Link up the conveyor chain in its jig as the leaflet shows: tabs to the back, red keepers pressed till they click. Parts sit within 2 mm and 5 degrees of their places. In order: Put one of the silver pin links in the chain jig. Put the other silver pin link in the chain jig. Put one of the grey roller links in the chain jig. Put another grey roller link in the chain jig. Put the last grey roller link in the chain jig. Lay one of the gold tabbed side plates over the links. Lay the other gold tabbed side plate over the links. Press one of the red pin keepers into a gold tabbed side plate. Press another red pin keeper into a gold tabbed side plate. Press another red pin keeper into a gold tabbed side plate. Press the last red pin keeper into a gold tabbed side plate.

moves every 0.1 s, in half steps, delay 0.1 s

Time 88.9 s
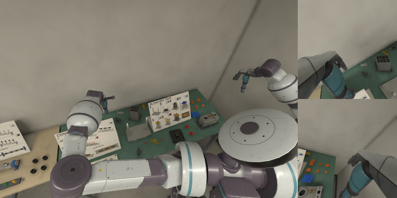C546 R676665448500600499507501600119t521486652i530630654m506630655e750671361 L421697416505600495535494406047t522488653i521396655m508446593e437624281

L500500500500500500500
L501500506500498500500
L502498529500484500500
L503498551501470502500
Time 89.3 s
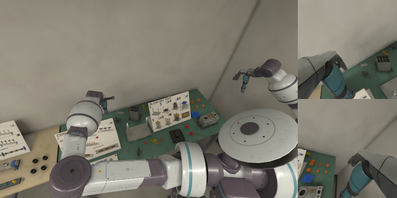C546 R676665448500600499507501600119t521486652i530630654m506630655e750671361 L421697417504600496536494407047t522488653i521396655m508446593e437623283

L505502566501462502500
L507506569501462502500
L506512568502460503500
L506518563504460502500
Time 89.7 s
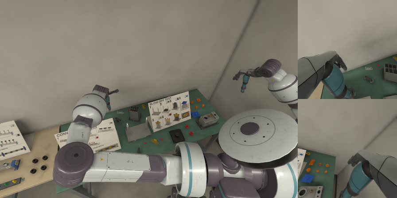C546 R676665448500600499507501600119t521486652i530630654m506630655e750671361 L422697428505600497555495417047t522488653i521396655m508446593e437621294

L505522562504460502500e498498577
L506528559505462502500e499504579
L506536559506462503500
L507544558505460502500
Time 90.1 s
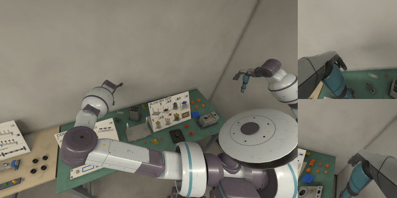C546 R676665448500600499507501600119t521486652i530630654m506630655e750671361 L423702442504600501578498438047t522488653i521396655m508446593e436622314

L508548555505462502500
L507552549505464502500e498532574
L507560544505468502500e503528574
L506568540505468502500
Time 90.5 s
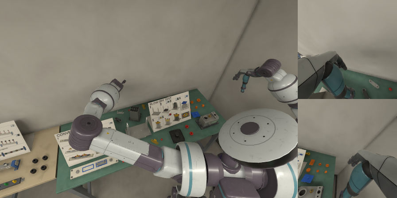C546 R676665448500600499507501600119t521486652i530630654m506630655e750671361 L425710452503600505590500457047t522488653i521396655m508446593e436625326

L506574540507468501500
L508590539506470499500e531500591
L509600536506472499500e534502593
L509604532504474500500
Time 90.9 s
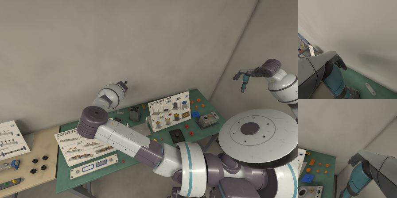C546 R676665448500600499507501600119t521486652i530630654m506630655e750671361 L426726460502600510598500478047t522488653i521396655m508446593e439628342

L507608524504478500500
L503614517504484500500
L502608512504488500500
L502592508
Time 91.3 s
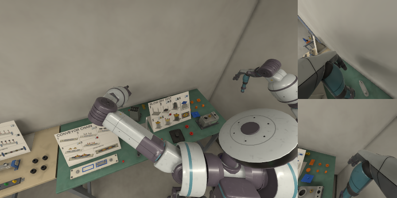C546 R676665448500600499507501600119t521486652i530630654m506630655e750671361 L428748466501599512600500494047t522488653i521396655m508446593e445634360

L503570505503496501500
L501546502
L501524502
L500510500
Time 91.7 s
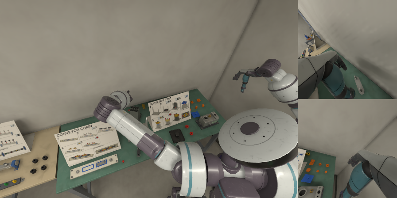C546 R676665448500600499507501600119t521486652i530630654m506630655e750671361 L428764468500599514600501497047t522488653i521396655m508446593e448641368

hold
hold
hold
hold
L503510510500502500500
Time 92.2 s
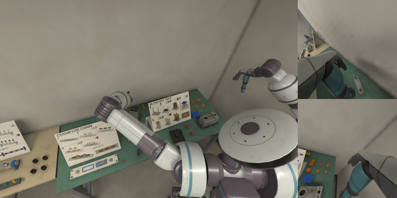C546 R676665448500600499507501600119t521486652i530630654m506630655e750671360 L428765468500599514600501497047t522488653i521396655m508446593e448641368

L504520519
L505526525500502500500
L505526525500502500500
L505530518
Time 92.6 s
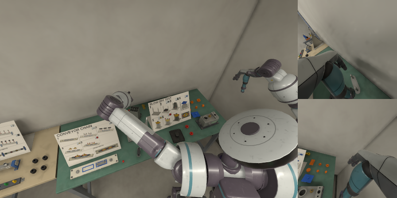C546 R676665448500600499507501600119t521486652i530630654m506630655e750671360 L429769472500599514600500496047t522488653i521396655m508446593e450644373

L501536506
L500538500e511514519
L500536500
L501526502
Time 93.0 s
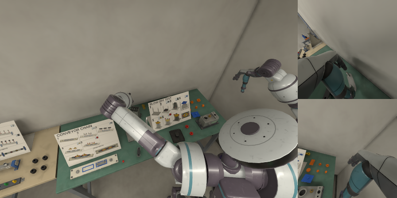C546 R676665448500600499507501600119t521486652i530630654m506630655e750670360 L429776473500599514600500496047t522488653i521396655m508446593e453647378

L501516502
L501506502
hold
hold
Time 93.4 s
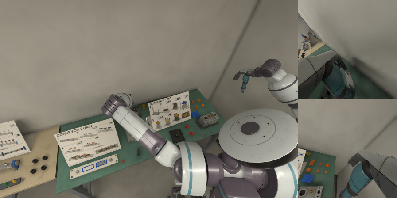C546 R676665448500600499507501600119t521486652i530630654m506630655e750670360 L430779473500599514600500496047t522488653i521396655m508446593e453648379

Lt500498500i500502500
Lt500494500i500505500
Lt500491500i500508500
Lt500489500i500510500
Lt500499500i500502500
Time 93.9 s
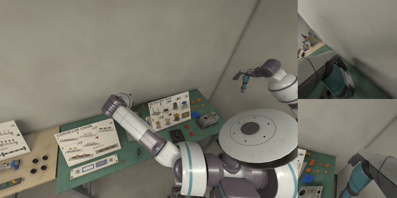C546 R676665448500600499507501600119t521486652i530630654m506630655e750670360 L430779473500599514600500496036t522480653i521403655m508446593e453648379

Lt500496500i501505500m500500498
Lt500493499i501508499m500501496
Lt500491499i501509499
Lt501490499i501510499m500500496
Lt501490499m500500496
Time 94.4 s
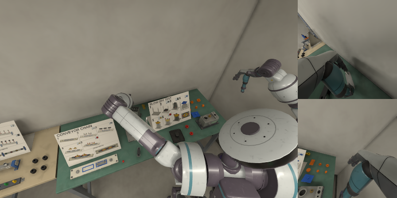C546 R676665448500600499507501600119t521486652i530630654m506630655e750670360 L430779473500599514600500496034t521479653i522405655m508447589e453648379

Lm500500496
Lm500500496
Lm500500496
hold
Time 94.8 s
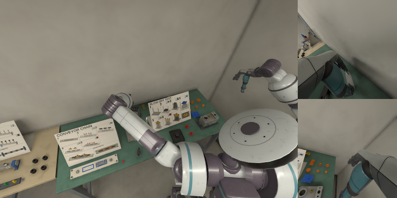C546 R676665448500600499507501600119t521486652i530630654m506630655e750670360 L430779473500599514600500496034t522479653i522405655m508446584e453648379

L499492498m500500496
L499480498
L500458496
L499438489m500498498
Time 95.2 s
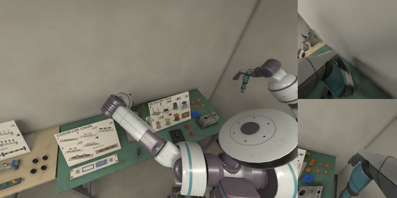C546 R676665448500600499507501600119t521486652i530630654m506630655e750670360 L429776473500599514600501495034t522479653i522405655m508446580e452646377

L496418481
L495404471
L493396463497498499500e473446428
L491394455
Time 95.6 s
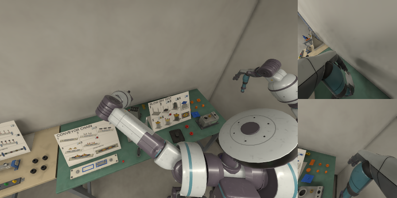C546 R676665448500600499507501600119t521486652i530630654m506630655e750671360 L429759469500599514600501496035t522479653i522405655m508444578e446637364

L489396451496498500500
L488400447
L485404442495498503500
L484410435e482466419
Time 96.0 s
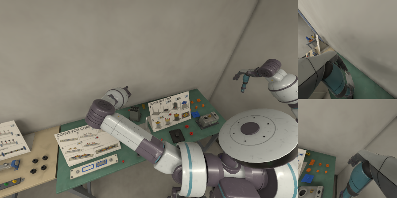C546 R676665448500600499507501600119t521486652i530630654m506630655e750671360 L426741460500599513600501497035t522479653i522405655m508444578e442631351

L483414434494498501500e494452425
L480416428494496501500e502446426
L479418422494496501500e504448422
L475424415494496501500e506450416
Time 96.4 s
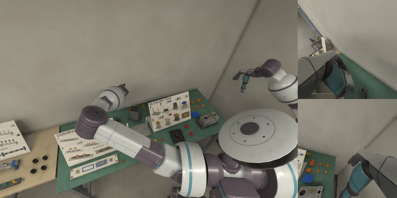C546 R676665448500600499507501600119t521486652i530630654m506630655e750671360 L423723446498599511600502498035t522479653i522405655m508444578e439623335

L472432410494496501500
L469440405493494504500
L469448400493494504500
L467460397494492501500e526448416
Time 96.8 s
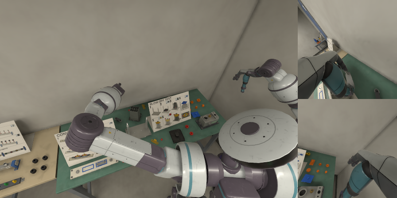C546 R676665448500600499507501600119t521486652i530630654m506630655e750671360 L417708426496600508600504502035t522479653i522405655m508444578e441611313

L465472393494492501500
L461486391495492503500
L461502391497492502500
L461516394498490501500
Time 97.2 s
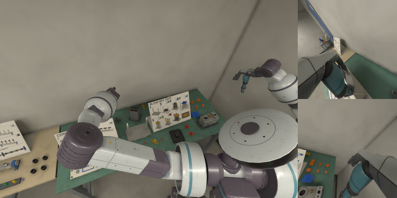C546 R676665448500600499507501600119t521486652i530630654m506630655e750671360 L411703407495600505600505506035t522479653i522405655m508444578e446605300

L462530395498490501500
L464542399498490501500
L465552405498490501500
L467560409500490500500
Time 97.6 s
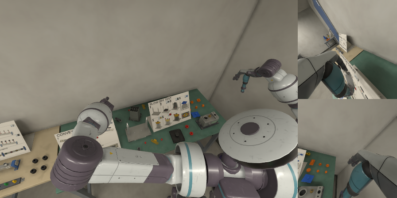C546 R676665448500600499507501600119t521486652i530630654m506630655e750671360 L403709386494600505599506512035t522479653i522405655m508444578e449602286

L468568415502490499500
L469574416503490501500
L469578421503490501500
L471582424504490500500
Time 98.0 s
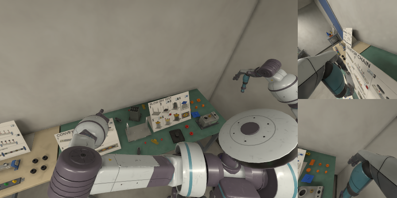C546 R676665448500600499507501600119t521486652i530630654m506630655e750671360 L396722368494600505598505519035t522479653i522405655m508444578e450603279

L475584427504490500500
L477588430504490500500
L477590435503492498500
L478592437503492498500
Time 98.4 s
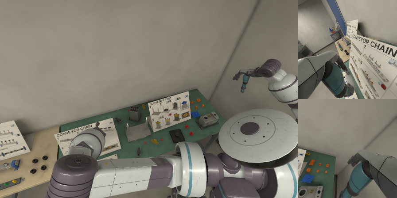C546 R676665448500600499507501600119t521486652i530630654m506630655e750671360 L390742352494599509596504526035t522479653i522405655m508444578e446610276

L479596438504490500500
L480596440506490499500
L485592449504492500500
L487578461503494501500t502490499i500509499
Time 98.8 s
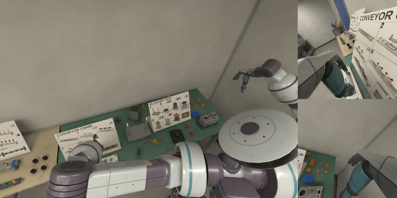C546 R676665448500600499507501600119t521486652i530630654m506630655e750671361 L386761339495599512595501532035t522479653i522405655m508444578e440620276

L492560474
L497540486502498499500
L499522494
L500508500500500500500
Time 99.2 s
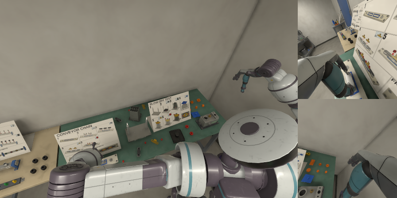C546 R676665448500600499507501600119t521486652i530630654m506630655e750671361 L384772335495599513594500534035t523479653i521405655m508444578e437626277

hold
hold
L502500499
hold
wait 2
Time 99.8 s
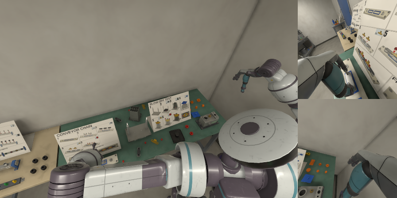C546 R676665448500600499507501600119t521486652i530630654m506630655e750671361 L384773335495599513594500534035t523479653i521405655m508444578e437626277

L499500503496500500500
L500500504488502500500
L499502507481502499500t499490499i501509499
L499502507478504498500
L499504507480504497500
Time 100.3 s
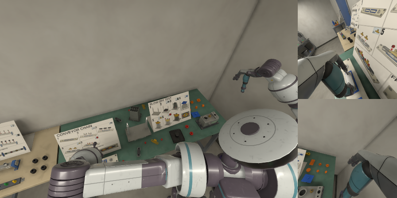C546 R676665448500600499507501600119t521486652i530630654m506630655e750671361 L384773335495600504594503533035t522479653i521405655m508444578e435626283

L500504504
L498504501
L500504500
L501504502
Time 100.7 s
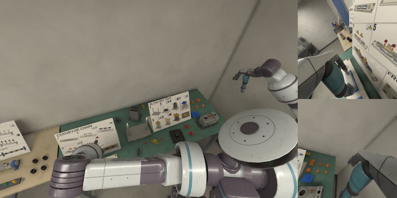C546 R676665448500600499507501600119t521486652i530630654m506630655e750671361 L384774335496600497595504531034t522479653i521405655m508444578e435627285

L503502505
L503500505503500501500
L503500501507500501500
L502500496512500500500
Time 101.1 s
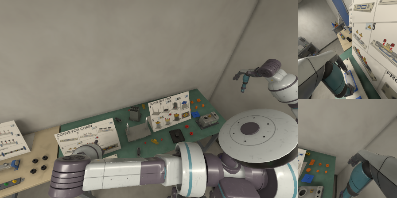C546 R676665448500600499507501600119t521486652i530630654m506630655e750671361 L385775336496600498595504531034t522479653i521405655m508444578e434628285

L501502493514498501500
L501502493515498503500
L500504491515500503500
L501502493513500502500
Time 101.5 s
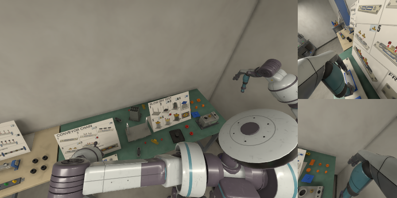C546 R676665448500600499507501600119t521486652i530630654m506630655e750671360 L385775335495600508595502532034t522478653i521404655m508444578e436627280

L499502494507500501500
hold
hold
hold
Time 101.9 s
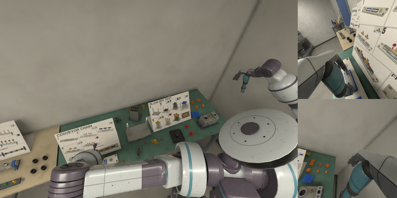C546 R676665448500600499507501600119t521486652i530630654m506630655e750671360 L385775335495599513595501532034t522479653i521404655m508444578e436627278

L500502500
hold
hold
L500498500
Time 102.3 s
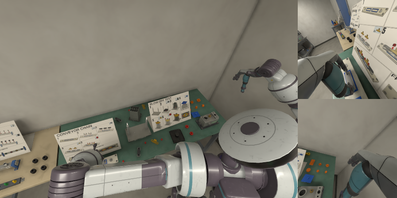C546 R676665448500600499507501600119t521486652i530630654m506630655e750671361 L385775335495599513595501532034t522479653i521404655m508444578e436627278

L500494500
hold
hold
L500498500
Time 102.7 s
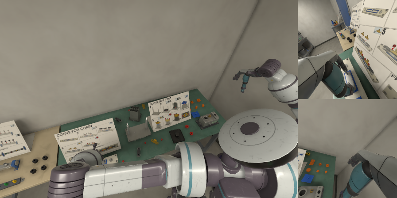C546 R676665448500600499507501600119t521486652i530630654m506630655e750671361 L385774335495599513595501532034t522479653i521404655m508444578e436627278

hold
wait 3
L499500498504500500500
L501498497514500501500
L502498495522498502500
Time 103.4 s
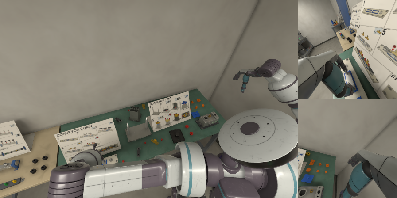C546 R676665448500600499507501600119t521486652i530630654m506630655e750671361 L385774335494598516595500532034t522479653i521404655m508444578e437627276

L501496493524498502500e510516441
L500498496520498503500e510524440
L501502497e506524453
Le502518478
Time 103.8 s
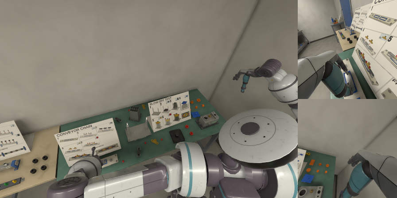C546 R676665448500600499507501600119t521486652i530630654m506630655e750671360 L385774334493595529594497533034t522478653i521404655m508444578e439630265

L500504500
hold
L498502497
L497500495497500499500
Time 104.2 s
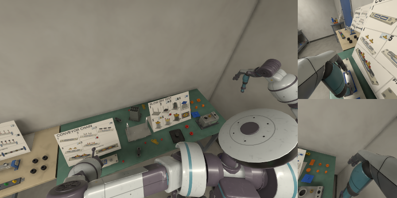C546 R676665448500600499507501600119t521486652i530630654m506630655e750671361 L385775334493595529594497533034t522478653i521404655m508444578e439631265

L498500497493500499500
L499500503488500500500
L499502507486500499500
L498502508483500498500
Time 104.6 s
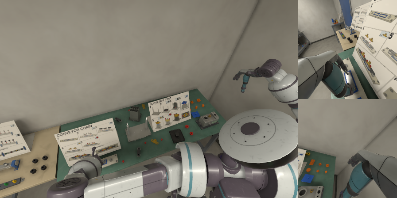C546 R676665448500600499507501600119t521486652i530630654m506630655e750671361 L385775334493597522594499533034t522479653i521405655m508444578e437630269

L499502507483500498500
L501502506488500500500
hold
L500500500497500499500
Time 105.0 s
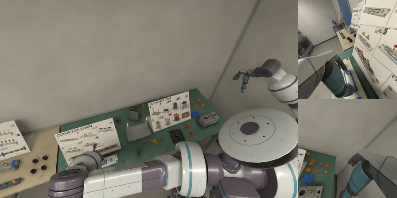C546 R676665448500600499507501600119t521486652i530630654m506630655e750671361 L385775335494599515594501534034t522479653i521405655m508444578e436630274

L500500500
L500500500500500500500
hold
L500500500
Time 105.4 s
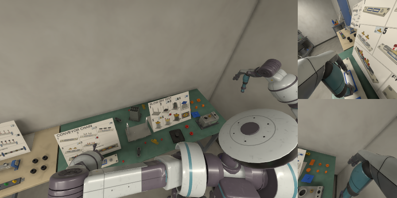C546 R676665448500600499507501600119t521486652i530630654m506630655e750671361 L384775335494599514594501534034t522479653i521405655m508444578e436630274

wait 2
Lt500495500i500505500
Lt500499500i500500501
Lt500501500i500499500
hold
Lt500501500i500499499
Lt500501500
Lt500506500i500495500m500500501
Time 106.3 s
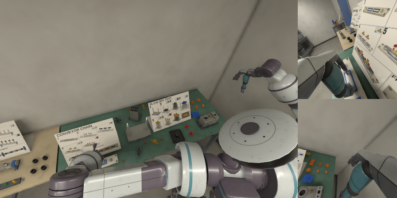C546 R676665448500600499507501600119t521486652i530630654m506630655e750671361 L384775335494599514594501534038t521481654i521402654m508444578e436630274

Lm500501506
Lt500504500i500497500m500500507
Lm500500507
L500494500m500500507
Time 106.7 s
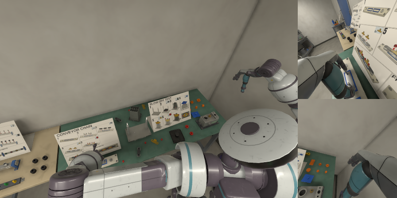C546 R676665448500600499507501600119t521486652i530630654m506630655e750671361 L384775335494599514594501534044t521486654i521399655m508445585e436630274

L500484500m500501506
L500474500m500501506
L500466500
L502456503500502500500
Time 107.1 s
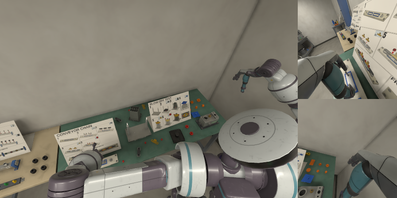C546 R676665448500600499507501600119t521486652i530630654m506630655e750671361 L385771335494599514594501534044t521486654i521399654m508446592e438627273

L503442510501508502500
L512426521500518504500t500503500i500496500
L523414537501528506500t500507500i500493500
L533408550502534508500t500510500i500490500
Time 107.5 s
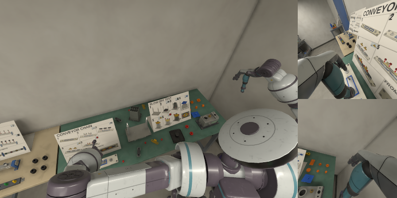C546 R676665448500600499507501600119t521486652i530630654m506630655e750671361 L386759338493599515597503526046t521487654i521397655m508446593e442620270

L540410558502536508500t500509500i500492500
L544418562500536509500
L547424567500538509500
L551428570502538508500
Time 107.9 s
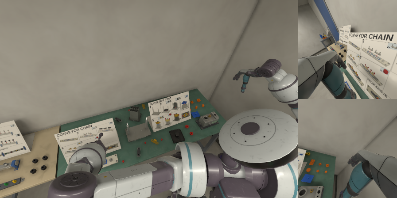C546 R676665448500600499507501600119t521486652i530630654m506630655e750671361 L395740352490598517599510498060t521497654i521388655m508446593e451608265

L554432571503538510500
L557436573503538510500
L557440573500538509500
L558444575500538509500
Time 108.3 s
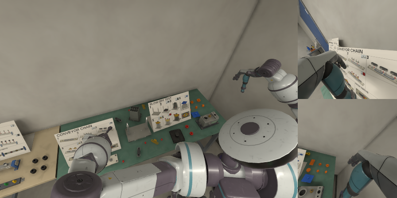C546 R676665448500600499507501600119t521486652i530630654m506630655e750671361 L407726366488597520594517472061t521497654i521388655m508446593e456603264

L559448577500538509500e512480509
L563450579502540508500e510482513
L562454577500540509500e507484517
L563458579501538511500e501490518
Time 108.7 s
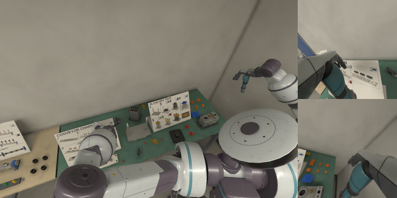C546 R676665448500600499507501600119t521486652i530630654m506630655e750671361 L419716382487597522582523448061t521497654i521388655m508446593e458598267

L563460579501538511500e497492523
L566462580500538509500e496492525
L566464580500538509500e493494529
L565470578500538509500e492496534
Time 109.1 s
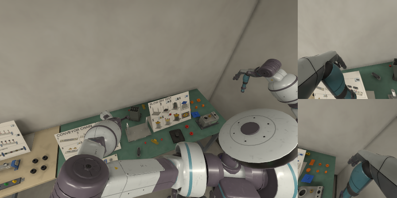C546 R676665448500600499507501600119t521486652i530630654m506630655e750670361 L431709396486596525566527430061t521497654i521388655m508446593e458596271

L563470579501538511500e489496538
L563474579501538511500e488498544
L564478581500538509500
L566482580500538509500
